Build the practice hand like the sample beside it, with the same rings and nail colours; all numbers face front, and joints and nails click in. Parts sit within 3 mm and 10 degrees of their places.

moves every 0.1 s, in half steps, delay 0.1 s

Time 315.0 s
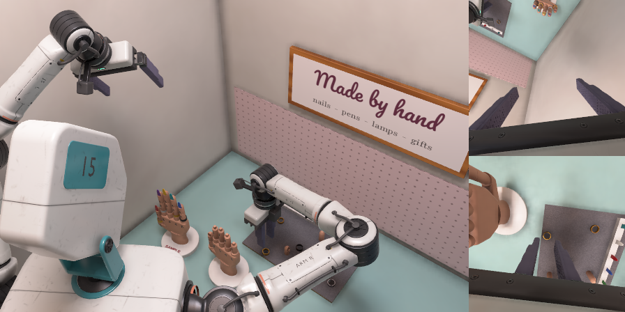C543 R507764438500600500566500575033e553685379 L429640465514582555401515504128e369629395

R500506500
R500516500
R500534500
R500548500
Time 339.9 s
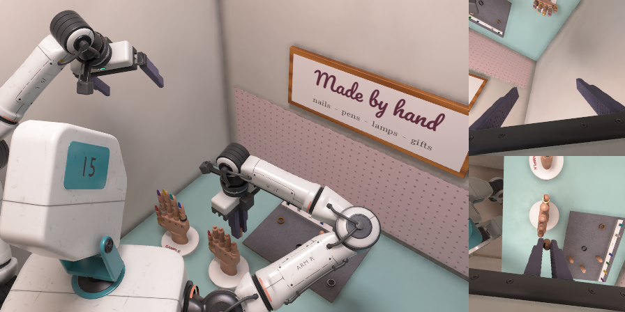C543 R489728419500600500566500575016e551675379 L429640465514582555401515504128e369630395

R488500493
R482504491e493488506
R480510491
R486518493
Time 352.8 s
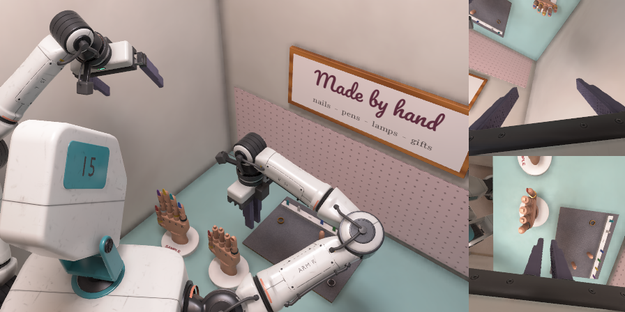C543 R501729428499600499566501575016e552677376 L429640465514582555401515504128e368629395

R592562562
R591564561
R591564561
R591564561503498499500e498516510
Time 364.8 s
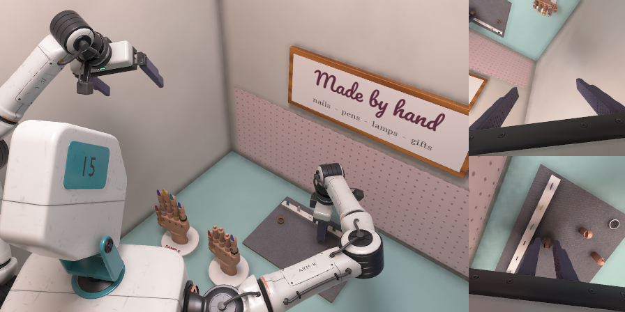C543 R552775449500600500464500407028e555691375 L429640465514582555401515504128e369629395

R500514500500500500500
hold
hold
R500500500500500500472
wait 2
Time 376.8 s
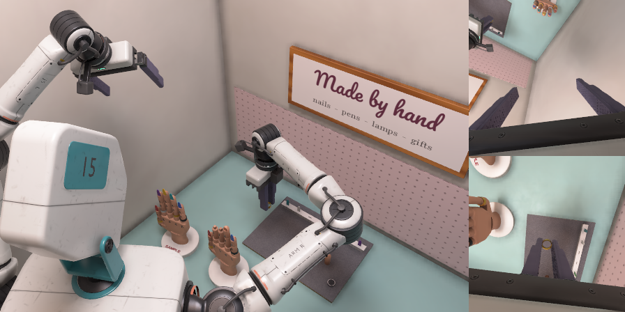C543 R508742454500600501566499575020e546680389 L429640465514582555401515504128e369630395

R443428434
R440434431
R441440429
R447450436e495470492
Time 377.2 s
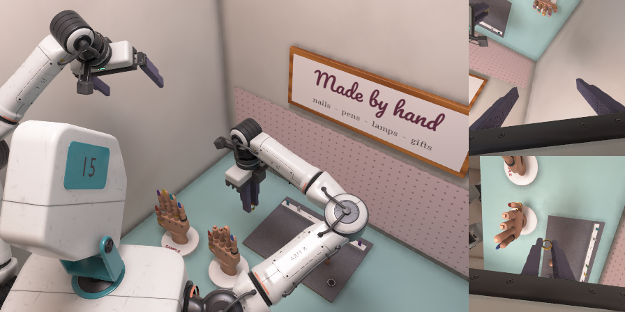C543 R496726439501600501566499575020e547674385 L429640465514582555401515504128e369630395

R454462447e491470495
R465478462
R479488477
R491496490
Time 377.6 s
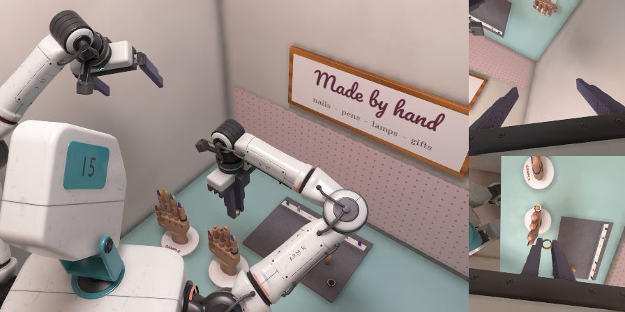C543 R487719428501600500566499575020e545668384 L429640465514582555401515504128e369630395

hold
R500500500
hold
R498500499
R494498493
R488498487
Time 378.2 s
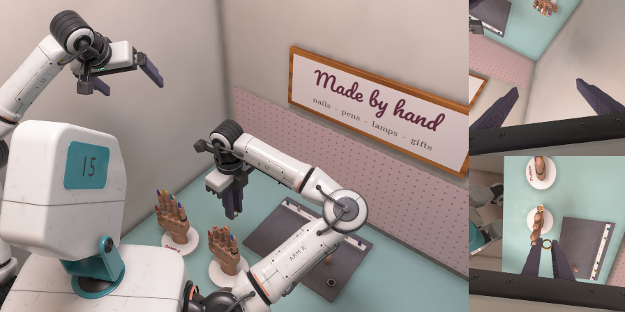C543 R486718427500600500566500575020e545668384 L429640465514582555401515504128e369629395

R479500477
R473506469
R480516478
R490524488
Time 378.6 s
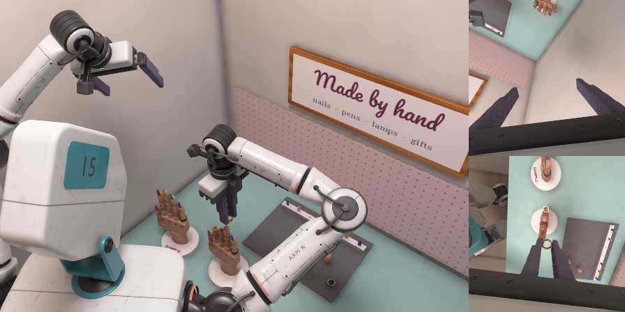C543 R482719423500600500566500575020e544667384 L429640465514582555401515504128e369629395

R495526496
R500522500
R500518500
R500520500
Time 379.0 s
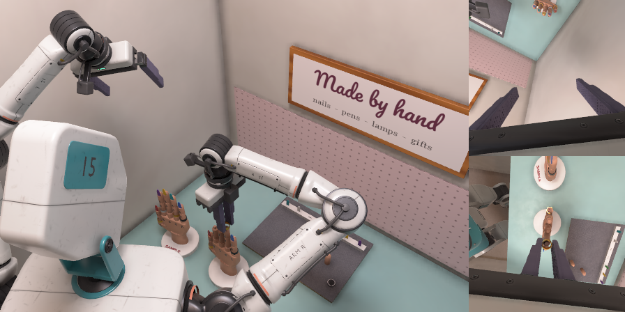C543 R480724421500600500566500575020e545669385 L429640465514582555401515504128e369629395

R500526500
R500534500
R500544500
R503554499
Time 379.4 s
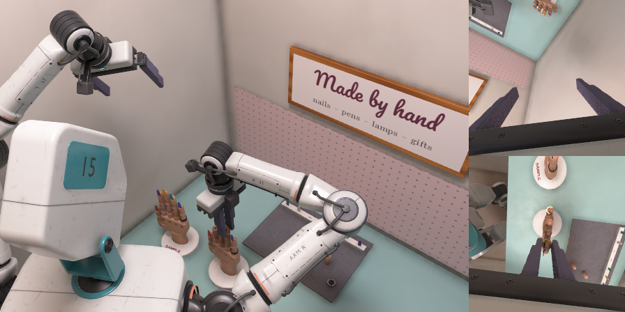C543 R480730421500600500566500575020e546671385 L429640465514582555401515504128e369629395

R503554499e506516500
R500546500e504512501
R500532500e502508501
R500520500e502508501
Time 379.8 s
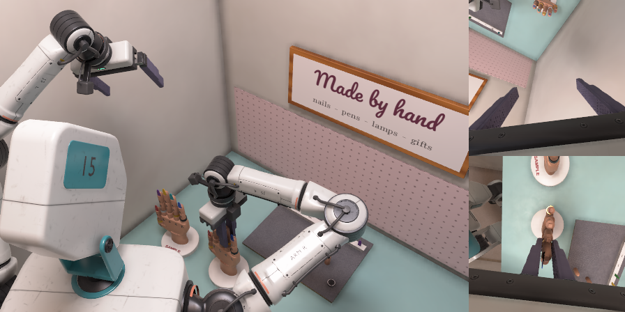C543 R480741421500600500566500575020e547675386 L429640465514582555401515504128e368629395

R500508500
hold
hold
R500500500500500500510
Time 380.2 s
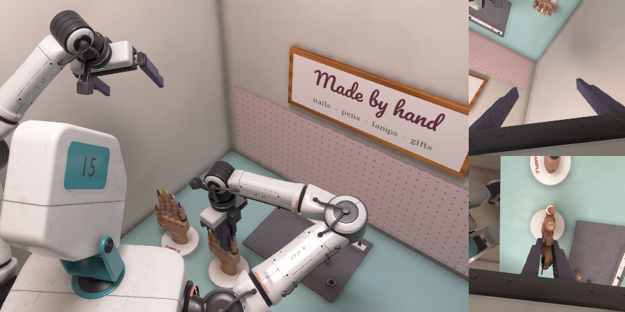C543 R481744421500600500566500575020e547676386 L429640465514582555401515504128e369630395

hold
hold
hold
hold
hold
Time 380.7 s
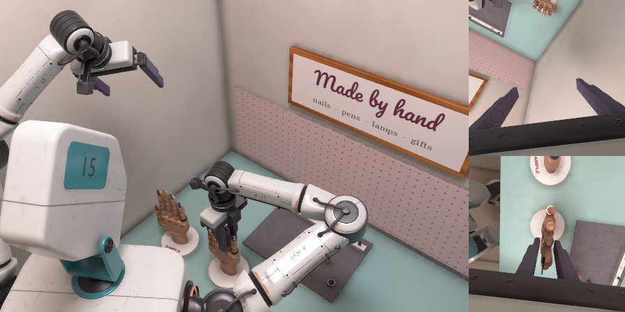C543 R481744421500600500566500575030e547676386 L429640465514582555401515504128e369630395

R499498502
R499488502
R500472500
R500448500
R500426500
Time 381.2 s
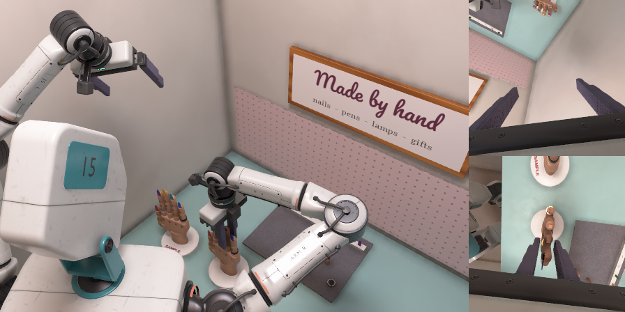C543 R481739421500600500566500575030e547675386 L429640465514582555401515504128e369630395

R500414500
R502414501500498500486e489466494
R510434512e491472495
R520460527
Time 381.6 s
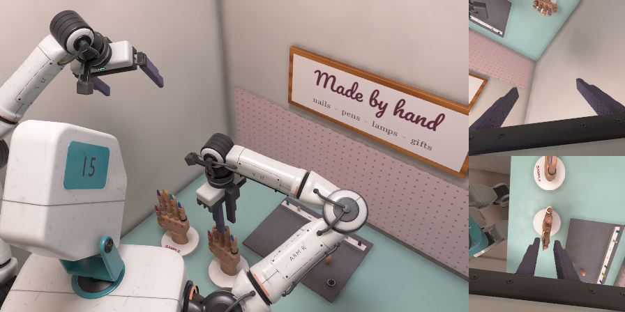C543 R481721421500600501566500575030e545669384 L429640465514582555401515504128e369630395

R535490549
R550516567
R557536576
R561548582
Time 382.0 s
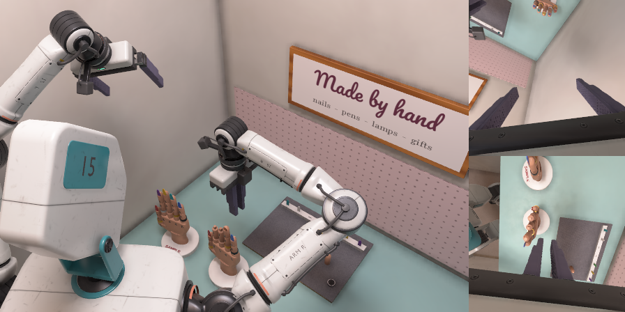C543 R490720433500600500566501576016e545669385 L429640465514582555401515504128e368629395

R563556585e499524515
R561562584e496522518
R560566582503498499500
R560568580
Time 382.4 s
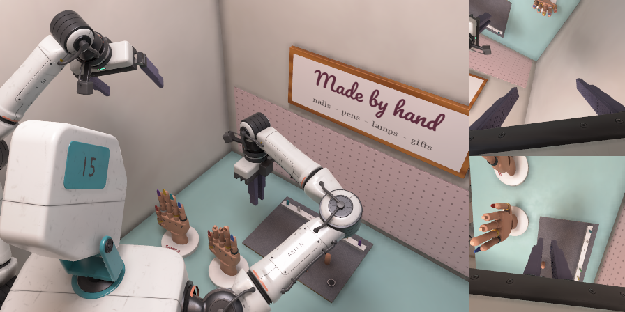C543 R504733451499600499565501576016e545675389 L429640465514582555401515504128e369630395

R558570579
R556572578503498499500
R556572578
R555572576
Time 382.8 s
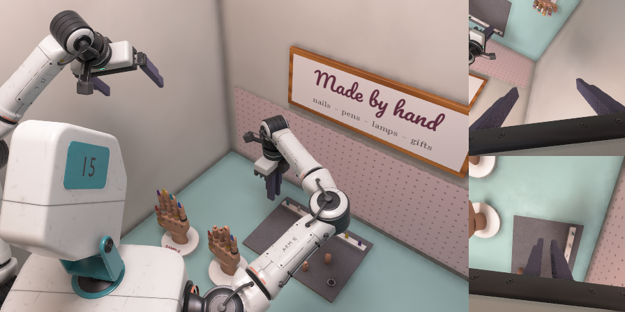C543 R517748469499600499564501576016e541682397 L429640465514582555401515504128e369629395

R548568567
R539558555
R526540539
R514524524
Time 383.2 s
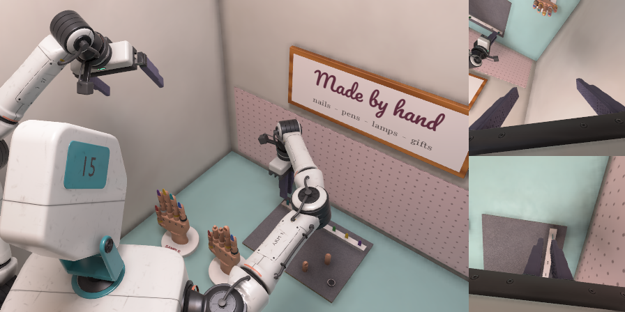C543 R527762481499600499564501576016e533689406 L429640465514582555401515504128e369629395

R506512513
hold
hold
hold
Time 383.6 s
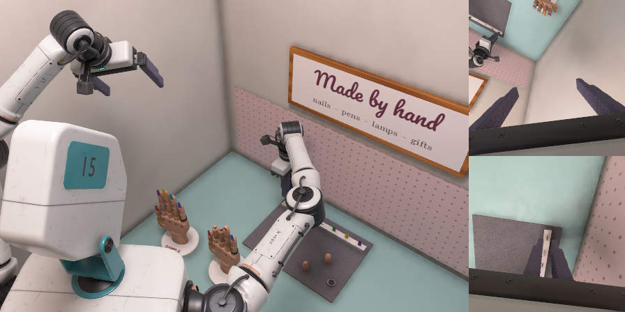C543 R528764484500600500564500577016e530692409 L429640465514582555401515504128e369629395

R500508500
R500520500
R500534500
R500542500
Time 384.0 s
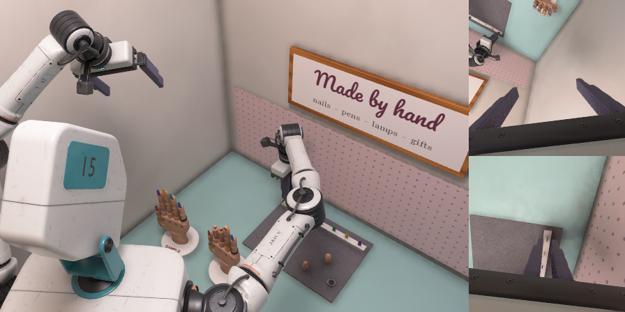C543 R528767484500600500564500576016e530693409 L429640465514582555401515504128e369629395

R500538500
R500524500
R500512500
hold
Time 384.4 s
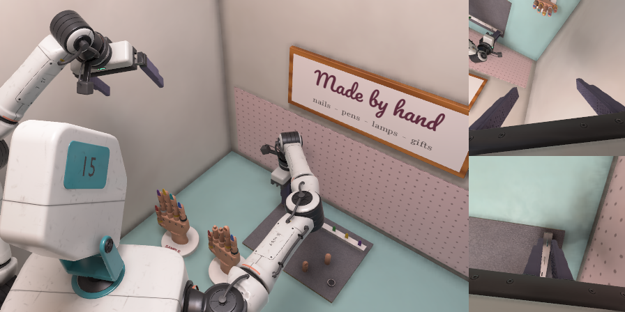C543 R528774484500600500564500577016e530696409 L429640465514582555401515504128e369629395

hold
R500498500500500500484
hold
R500500500
hold
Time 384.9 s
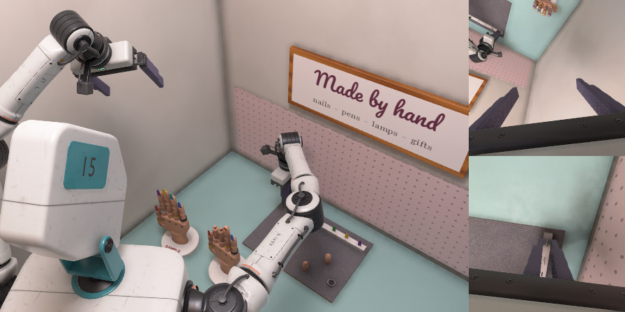C543 R528774484500600500564500577016e530696409 L429640465514582555401515504128e369629395

hold
hold
hold
hold
R500490500
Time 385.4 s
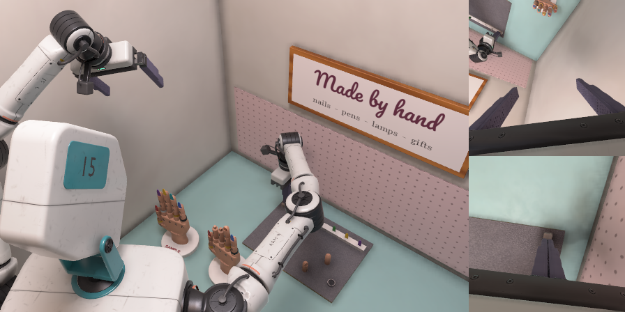C543 R528774484500600500564500577001e530696409 L429640465514582555401515504128e369629395

R499474497
R495452492
R487436483
R474422465e530450471
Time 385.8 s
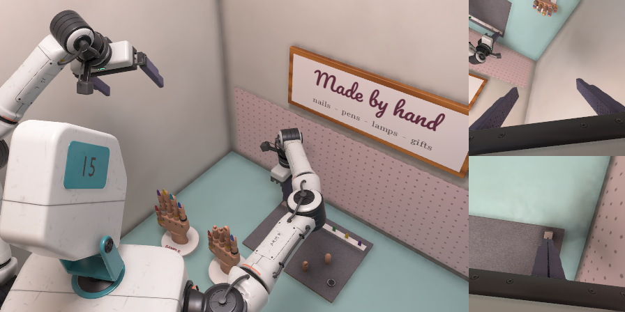C543 R528768483500600500564500577001e531694408 L429640465514582555401515504128e369629395

R460416447
R453418436
R450424433
R446428431497502501500
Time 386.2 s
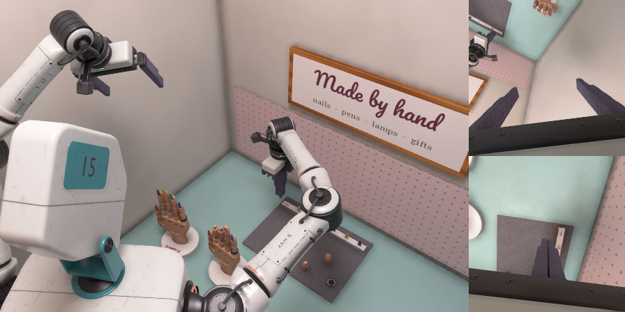C543 R520750473501600501564499577001e539683399 L429640465514582555401515504128e369630395

R445432429
R444434426
R443436424
R441438423497502501500
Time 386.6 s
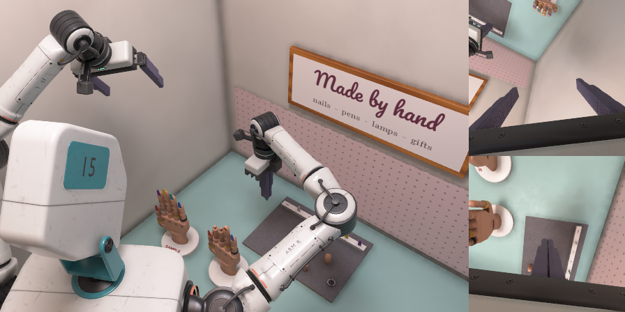C543 R508735457500600501565499576001e544677391 L429640465514582555401515504128e369630395

R440440420e504470478
R440442420e501468481
R442448421e497470486
R447458429
